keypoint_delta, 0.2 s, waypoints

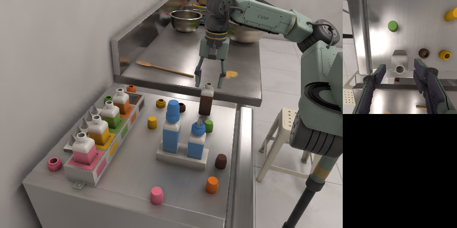R 145 411 763, 0 100 0, -98 0 22, 60. Base. Camera 538, 3 58 81, 100 -5 0

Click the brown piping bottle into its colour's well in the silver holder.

R500529500500500499500500501 B500500500
